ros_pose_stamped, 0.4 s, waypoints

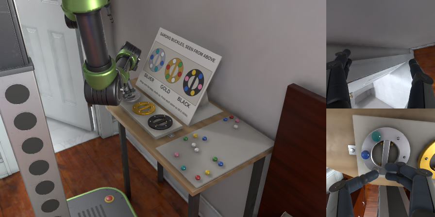R 289 188 32, 0 2 -100, 29 -96 -2, 12, tips 0 -13 125, 12 16 131, -12 16 131. L 451 761 260, 42 63 -66, -16 -66 -73, 126, tips 0 75 145, 12 -74 147, -12 -74 147. Base. Camera -102 -991 749, 38 75 -54, 89 -45 -1
right_pose: {position: {x: 0.2889, y: 0.1878, z: 0.0323}, orientation: {x: -0.989, y: -0.148, z: -0.001, w: 0.008}}
right_gripper: {position: 0.0117}
right_thumb: {thumb_x: 0.0000, thumb_y: -0.0125, thumb_z: 0.1253}
right_index: {index_x: 0.0115, index_y: 0.0163, index_z: 0.1307}
right_middle: {middle_x: -0.0115, middle_y: 0.0163, middle_z: 0.1310}
left_pose: {position: {x: 0.4508, y: 0.7611, z: 0.2597}, orientation: {x: -0.897, y: 0.159, z: -0.164, w: 0.378}}
left_gripper: {position: 0.1261}
left_thumb: {thumb_x: 0.0000, thumb_y: 0.0752, thumb_z: 0.1454}
left_index: {index_x: 0.0115, index_y: -0.0741, index_z: 0.1465}
left_middle: {middle_x: -0.0115, middle_y: -0.0741, middle_z: 0.1465}
base: {forward: 0.0000, left: 0.0000, turn_left: 0.000}

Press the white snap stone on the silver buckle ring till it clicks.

right_pose: {position: {x: 0.2898, y: 0.1798, z: 0.0399}, orientation: {x: -0.990, y: -0.144, z: -0.001, w: 0.001}}
right_gripper: {position: 0.0343}
right_thumb: {thumb_x: 0.0000, thumb_y: -0.0330, thumb_z: 0.1363}
right_index: {index_x: 0.0115, index_y: 0.0193, index_z: 0.1307}
right_middle: {middle_x: -0.0115, middle_y: 0.0193, middle_z: 0.1310}
left_pose: {position: {x: 0.4516, y: 0.7615, z: 0.2594}, orientation: {x: -0.897, y: 0.159, z: -0.164, w: 0.378}}
base: {forward: 0.0001, left: 0.0000, turn_left: 0.000}
